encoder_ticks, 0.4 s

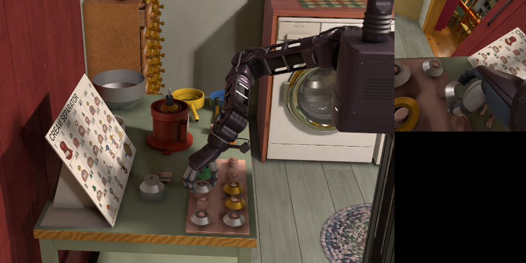R joints 69 29 -100 110 29 -60 69, 459 24 55, 1 1 -100, 86 50 1, 53, tips 12 6 105, 20 72 105, 5 72 105, -8 34 51, -18 33 45. Torso joints 640. Base. Camera 418 1341 892, 4 -89 -45, -100 -5 2
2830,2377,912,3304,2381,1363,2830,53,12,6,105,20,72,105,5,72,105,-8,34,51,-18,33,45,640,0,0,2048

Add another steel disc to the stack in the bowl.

2937,2544,910,3346,2532,1453,2697,38,13,14,104,20,68,105,5,69,104,-8,34,48,-18,34,44,640,0,0,2048
